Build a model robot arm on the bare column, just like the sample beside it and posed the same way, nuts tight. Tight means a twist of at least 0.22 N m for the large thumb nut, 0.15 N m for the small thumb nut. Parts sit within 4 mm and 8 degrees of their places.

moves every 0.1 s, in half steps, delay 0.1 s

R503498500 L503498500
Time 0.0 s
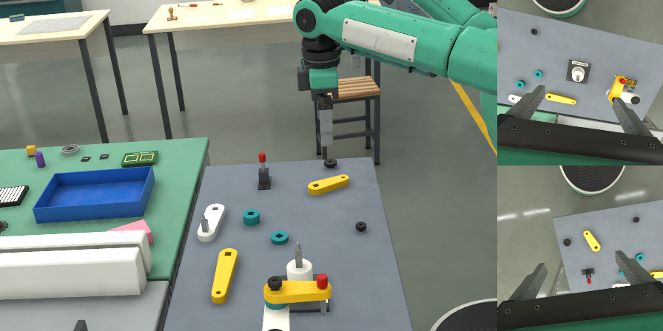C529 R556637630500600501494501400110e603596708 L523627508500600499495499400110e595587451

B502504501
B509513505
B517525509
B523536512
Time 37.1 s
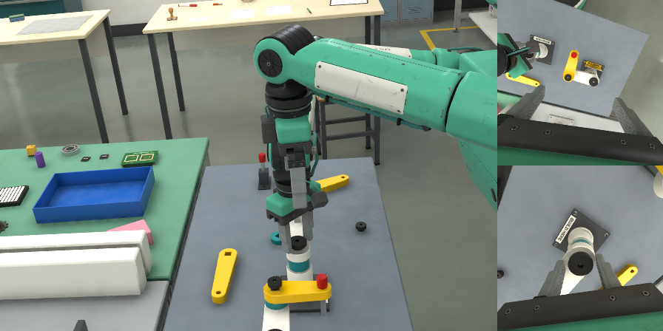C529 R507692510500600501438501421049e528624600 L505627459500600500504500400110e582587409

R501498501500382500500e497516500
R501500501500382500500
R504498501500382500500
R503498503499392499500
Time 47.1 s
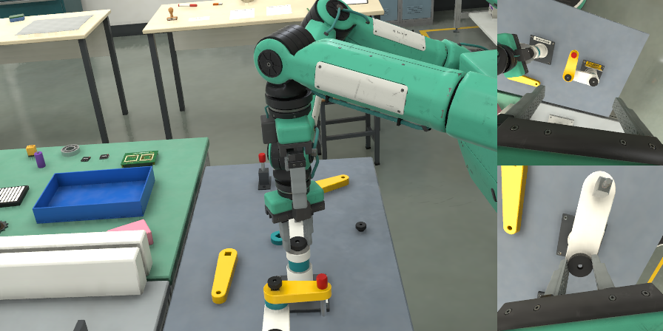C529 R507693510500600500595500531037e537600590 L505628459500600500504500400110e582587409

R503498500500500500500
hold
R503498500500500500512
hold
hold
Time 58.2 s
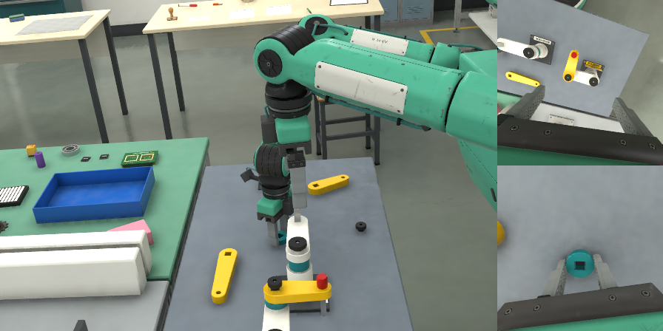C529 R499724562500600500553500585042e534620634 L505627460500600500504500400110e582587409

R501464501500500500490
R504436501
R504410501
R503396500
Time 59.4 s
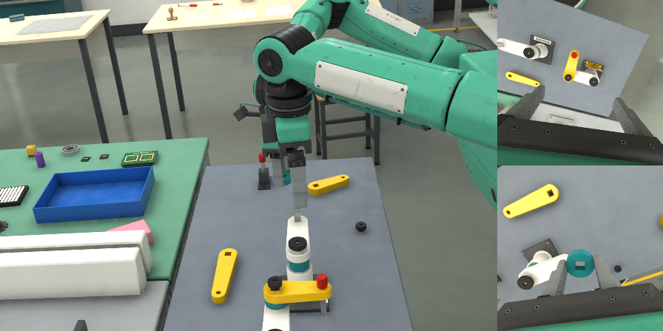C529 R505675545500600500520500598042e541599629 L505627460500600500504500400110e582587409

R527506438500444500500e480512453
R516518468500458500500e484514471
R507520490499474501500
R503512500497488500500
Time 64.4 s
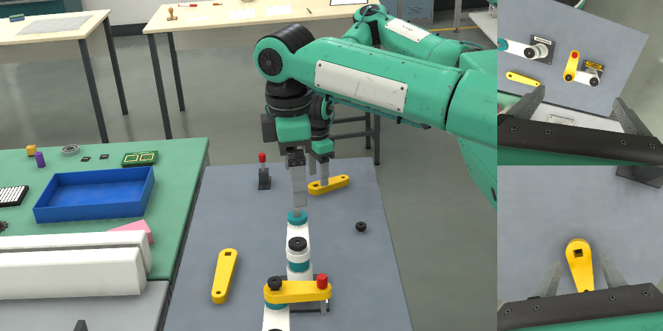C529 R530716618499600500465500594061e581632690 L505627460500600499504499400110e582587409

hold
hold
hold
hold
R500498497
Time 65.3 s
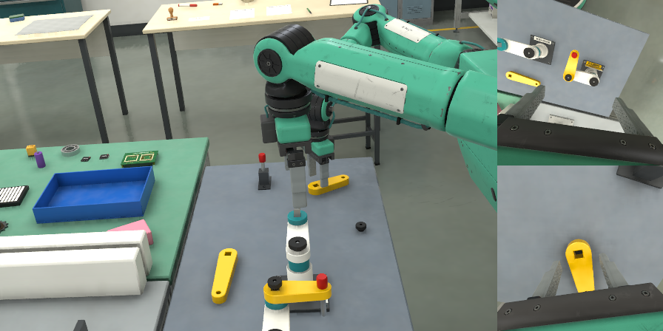C529 R529717617499600500465500594061e581632689 L505627460500600500504499400110e582587409

R504514499
R507528499499498499500
R504530499e490524496
R503524500500500500500e494524500
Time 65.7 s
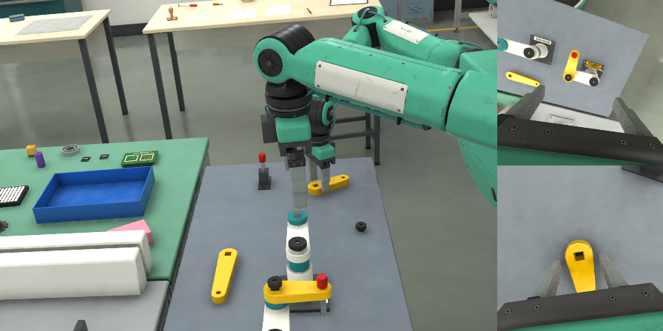C529 R530722617500600500464500593061e580635689 L505628460500600500504500400110e582587409

R503514500
hold
hold
R500498500
R500498500500500500460
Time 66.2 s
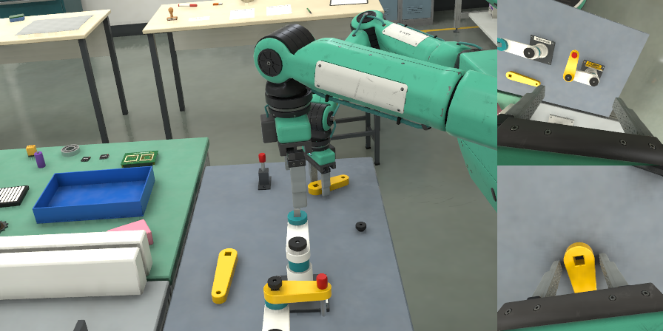C529 R530724617500600500464500593061e579636689 L505627460500600500504499400110e582587409

R503498500500500500460
R503498500500500500460
R501498499500500500490
R501496499500500500490
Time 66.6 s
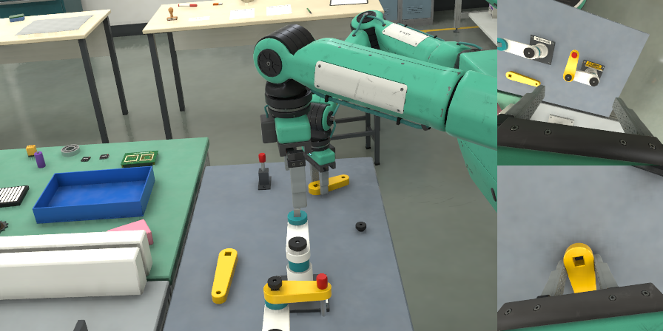C529 R530724617500600500464500593043e579636689 L505627460500600500504499400110e582587409

R501480499501502501490
R500460492501504501500
R495438466500508500500
R490426440499512499500
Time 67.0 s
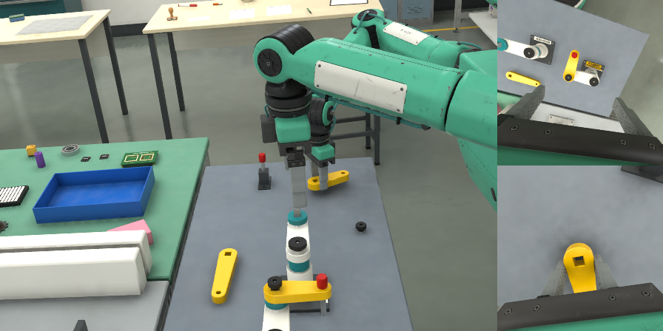C529 R529716614500600500468500595043e578634689 L505627460500600499504499400110e582587409

R482426415500514500500e432458452
R478432399500514500500e416450433
R478434394501512499500e415452423
R479434392499512499500e422456419
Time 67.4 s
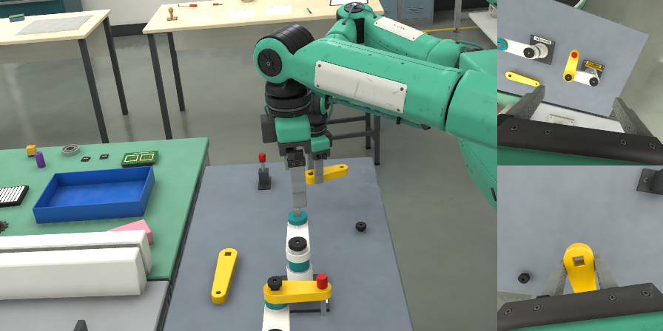C529 R524701593500600501478499597043e562624675 L505628460500600499504499400110e582587409

R479434392499512499500e429456415
R479434392499514501500e435456410
R479436392499514501500e442460408
R478434394500512500500e449460407
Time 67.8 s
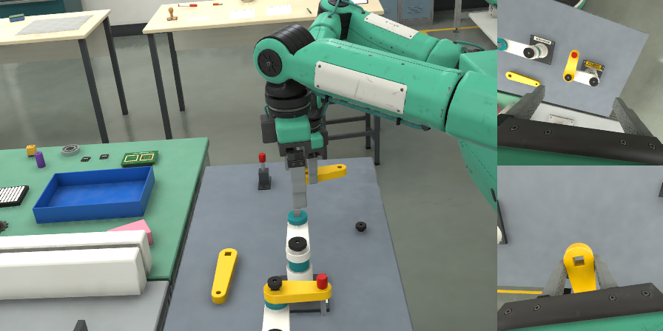C529 R519685567500600500489500599043e548614656 L505627460500600499504499400110e582587409

R478434394500512500500e455462402
R478436394499512501500e464464402
R479440398499514501500
R482452409499514499500
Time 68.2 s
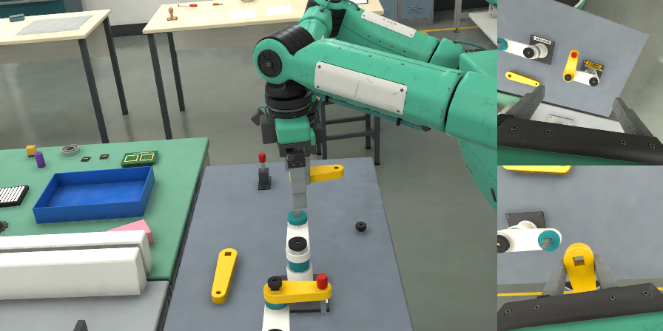C529 R514673546500600501498499600043e540605634 L505628459500600500504500400110e582587409

R489490433499512499500
R492526463499512501500
R496540487499510501500
R500534500499506501500
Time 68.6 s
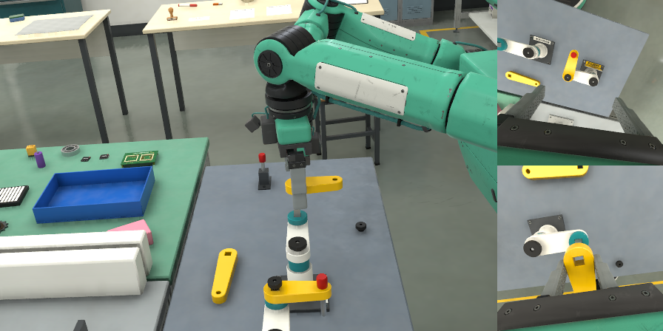C529 R511676536501600500507500600043e536606624 L505628459500600500504500400110e582587409

R503518503
hold
hold
hold
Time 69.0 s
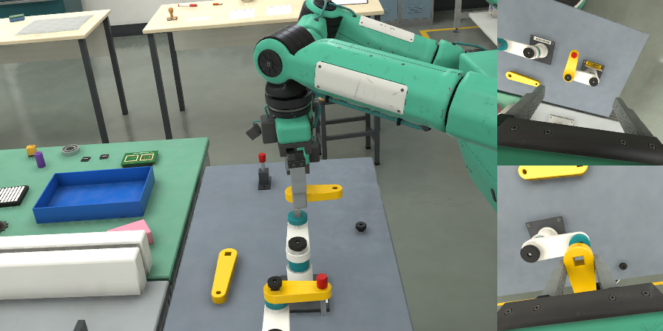C529 R512678536500600500508500600043e536607624 L505627459500600500504500400110e582587409

hold
hold
R503500503
R503500506
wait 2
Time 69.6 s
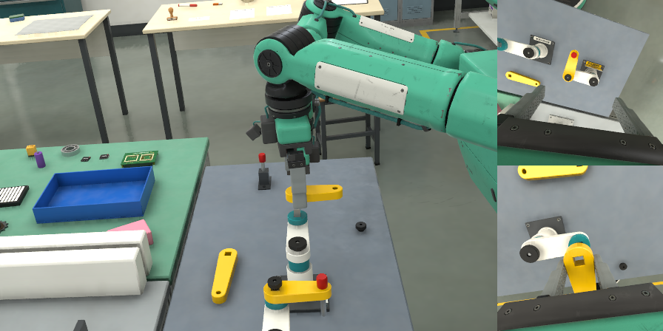C529 R512679536500600500508500600043e536607625 L505628459500600500504500400110e582587409

hold
R503510500
R503522500500502500500
R501528501
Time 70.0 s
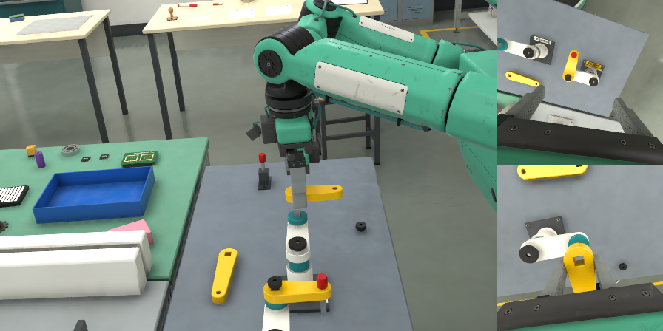C529 R512680536500600500508500600043e535609624 L505627459500600500504500400110e582587409

R501528501
R501526501
R503524503
R501518504
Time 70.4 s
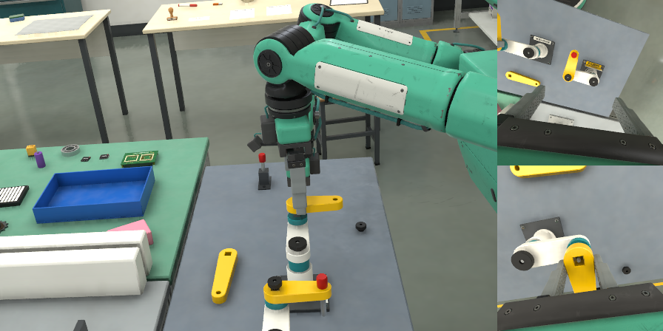C529 R512687536500600500508500600043e534612624 L505627459500600500504500400110e582587409

R500514503
hold
hold
hold
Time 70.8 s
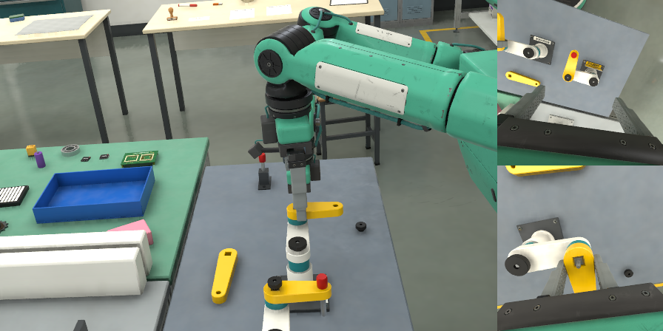C529 R512689536500600500508500600043e534613624 L505627459500600500504500400110e582587409

R501500501500500500518
hold
hold
R503498503
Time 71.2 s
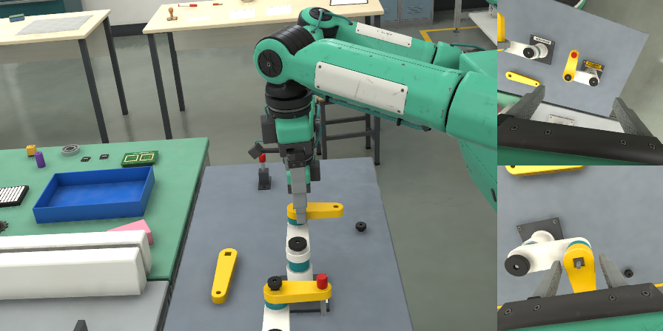C529 R512690536500600500508500600061e534613624 L505628459500600500504500400110e582587409

hold
hold
hold
R501486501
R501470501
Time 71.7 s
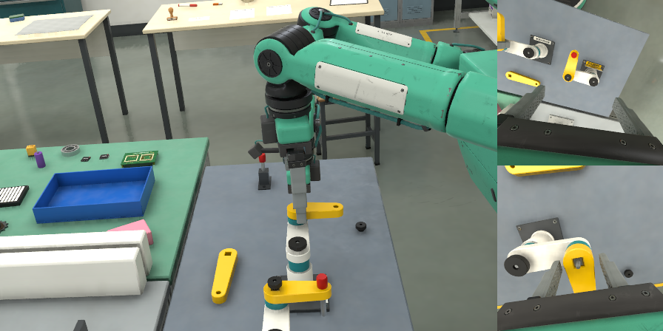C529 R512689536500600500508500600061e534612624 L505628459500600500504500400110e582587409

R503446503e511470500
R504428504500498500500e514464500
R510420507500490500500
R518430513500480500500
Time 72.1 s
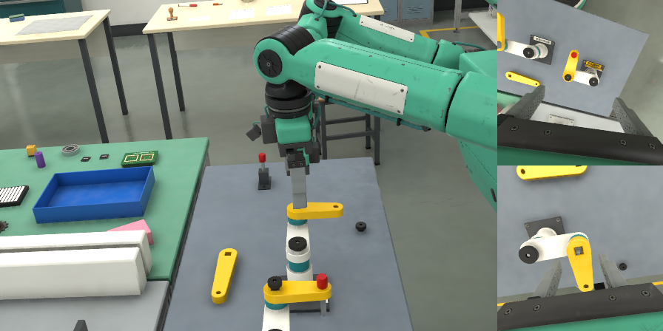C529 R512675536500600500505500600061e537605625 L505627459500600500504500400110e582587409

R531458523500462500500
R543488533500444500500
R553516543500430500500
R561536549500420500500
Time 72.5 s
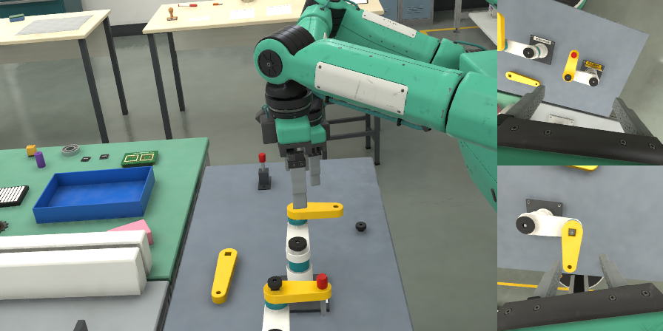C529 R522672544500600500459500591061e539606634 L505627459500600500504500400110e582587409

R563544551500416500500e507536554
R566546551500414500500e510534551
R566544551500412500500
R564544549500414500500
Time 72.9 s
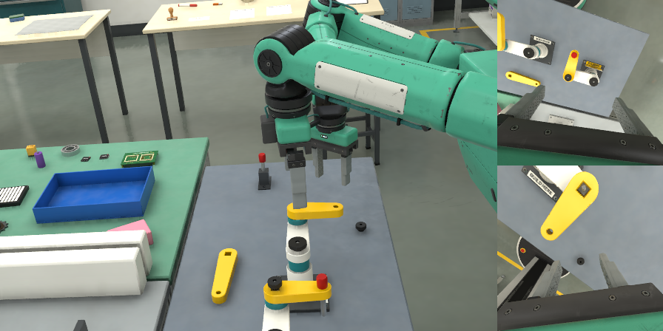C529 R534681554500600500416500554061e542614646 L505627459500600500504500400110e582587409

R561546549501414501500
R557548545503414500500e512534541
R546550536501414499500e509536530
R533552526500414500500e505540526
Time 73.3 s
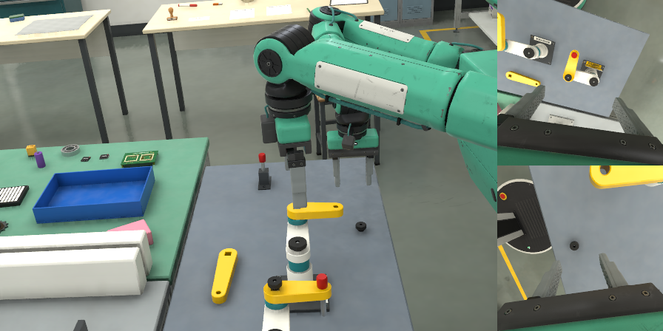C529 R546692563499600500400500490061e544622655 L505627460500600500504500400110e582587409

R521558516500414500500e497544508
R510562507501414499500e490544498
R504564501500414500500e490542496
R501562501500416500500e492536497
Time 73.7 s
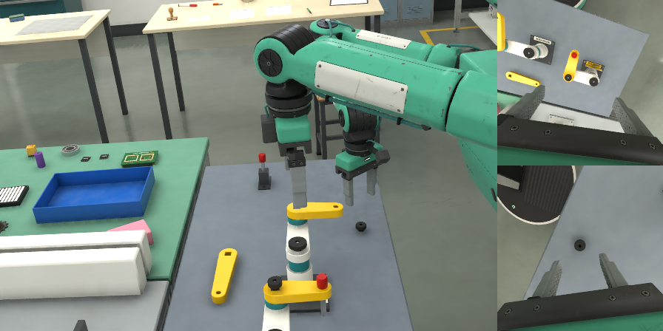C529 R549705565500600500427500431061e543631656 L505628460500600500504500400110e582587409

R501556501500424500500e492532491
R501544501500438500500
R501530501499456501500
R503518500499474501500
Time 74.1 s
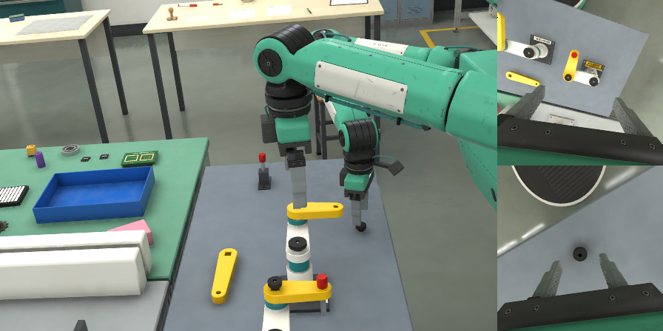C529 R549716565500600500467500405061e542637655 L505627460500600500504500400110e582587409

R501508501500488500500
hold
R503498500500500500500
R503498500
hold
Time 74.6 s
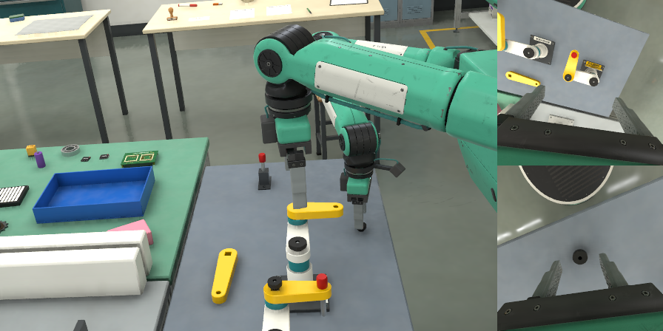C529 R549717565500600500473500404061e542638655 L505627460500600500504500400110e582587409

hold
hold
R501500499
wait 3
R503512503501500501483
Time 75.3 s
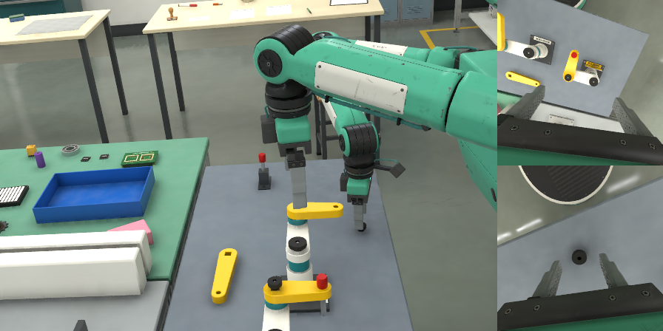C529 R549717565500600500473500404061e541638654 L505627460500600500504500400110e582587409

R503526503
R501528501
R500522500
R503514500
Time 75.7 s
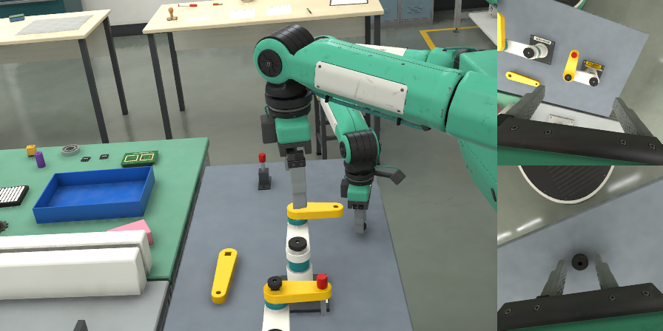C529 R549723565500600500473500404044e541642654 L505627460500600500504500400110e582587409

hold
hold
hold
R501498501500500500460
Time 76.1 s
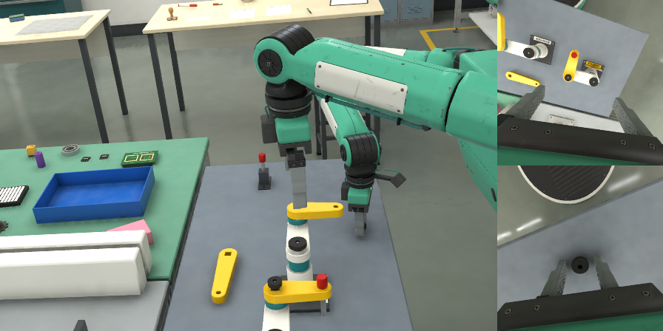C529 R549723565500600500473500404044e541642654 L505627460500600500504500400110e582587409

R501498501500500500460
R500498500500500500471
hold
R503490500500496500500
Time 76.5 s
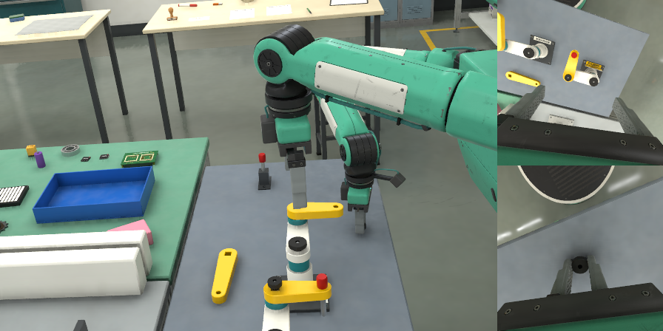C529 R549723565500600500473500404024e541642653 L505627460500600500504500400110e582587409

R503476500500490500500
R501452501500482500500e505464509
R501424501500472500500e510446510
R503402500500462500500e514436512
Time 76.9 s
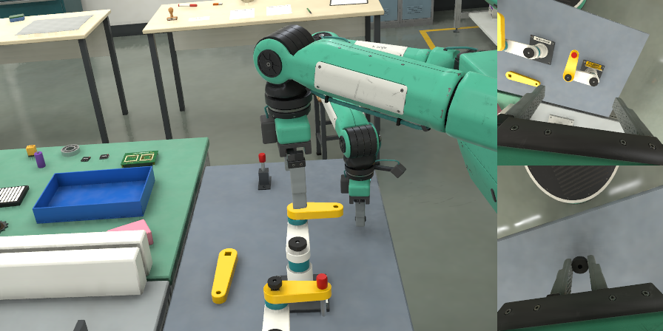C529 R549713565500600500486500401024e542635655 L505628460500600500504500400110e582587409

R506390500500458500500
R496392496500456500500
R483402486500456500500
R461418471501456499500
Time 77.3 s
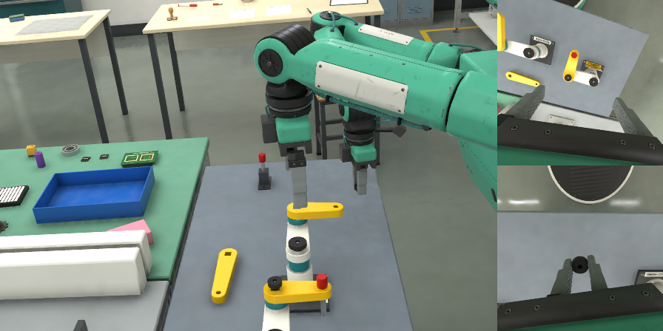C529 R547690564499600500520500402024e545622656 L505627460500600500504500400110e582587409

R437440452501456499500e477476453
R416452439500456500500e469484439
R407458432499454501500e466492430
R407464432499456501500e466498427
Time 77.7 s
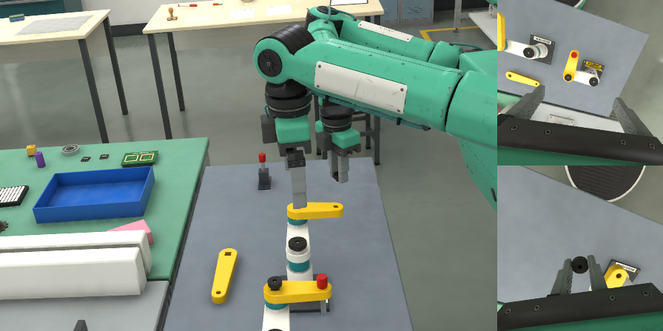C529 R530679551501600500552500414024e539618643 L505628459500600500504500400110e582587409

R407466432500456503500e466502422
R419478439500456503500e472506430
R436500454500460503500
R458514471499468501500
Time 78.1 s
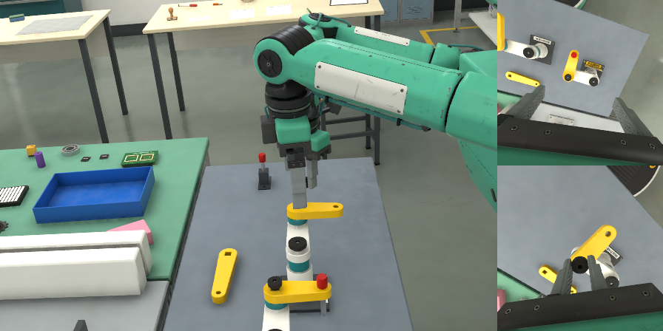C529 R512675538501600501576500436024e533619628 L505628459500600500504500400110e582587409

R480522488499478501500
R496518499500488503500
hold
R503500503500498500500
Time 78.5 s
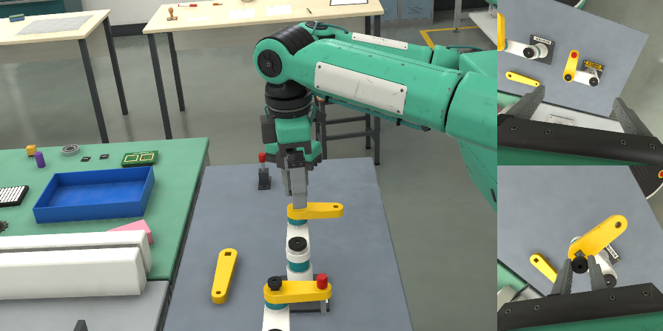C529 R509678536500600501583501444024e532622626 L505627460500600500504500400110e582587409

hold
hold
R500506503
R500514503
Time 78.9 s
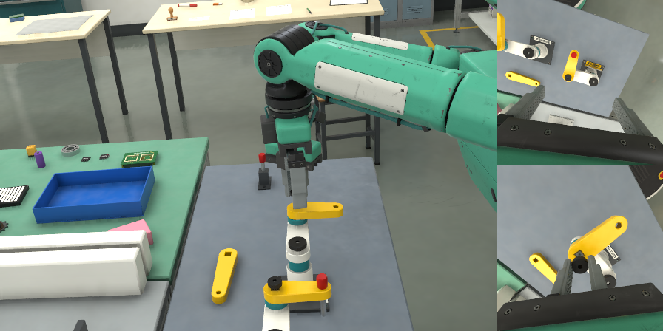C529 R509679536500600501583500445024e532622626 L505627459500600500504500400110e582587409

R501516501
R501514501
R501514501
R503516503
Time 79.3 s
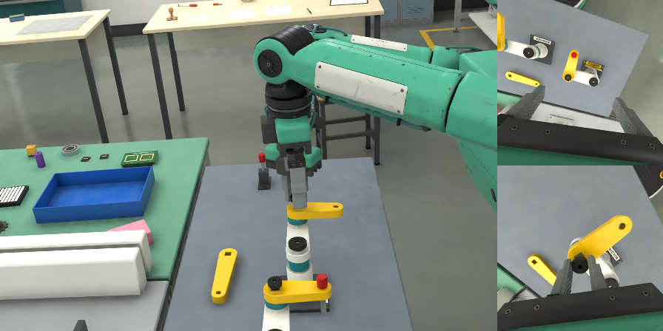C529 R509682536500600500583500445024e531624626 L505627459500600500504500400110e582587409

hold
hold
hold
hold
R503500503500550500500
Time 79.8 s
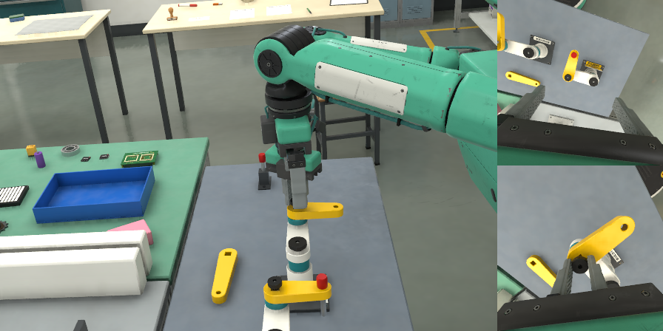C529 R509684536500600500583500445024e531625626 L505628459500600500504500400110e582587409

R503500503500600500500e502484493
R501500501500616500500
R501500501500618500500
R501498501500618500500e503482494
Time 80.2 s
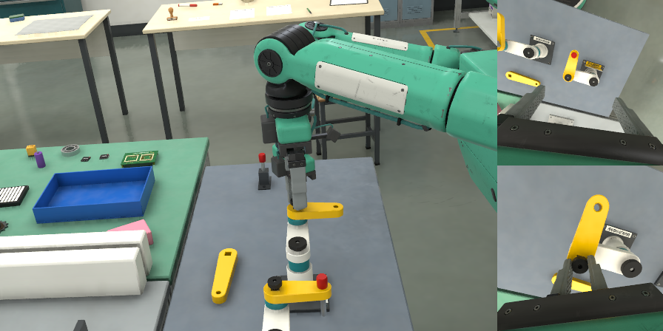C529 R509684536500600501517501401024e532621626 L505627459500600500504500400110e582587409

R501498501500618500500
R501500501500618500500
R501498501500618500500e504478490
R501498501500618500500
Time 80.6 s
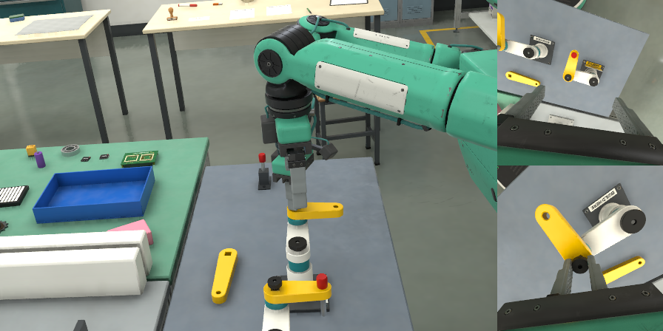C529 R509684536500600501433501425024e533616625 L505628460500600500504500400110e582587409

R501500501500618500500
R501498501500616500500e506476489
R500498500500616500500
R500498500500618500500
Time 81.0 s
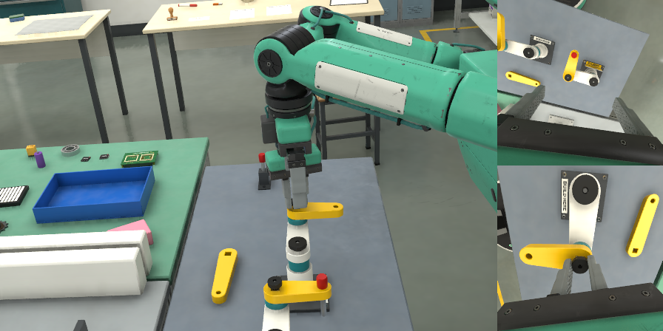C529 R509684536500600501400500506024e535611623 L505627460500600500504500400110e582587409

R500498500500618500500
R500498500500620500500e509470486
R500498500500616500500
R500498500500616500500
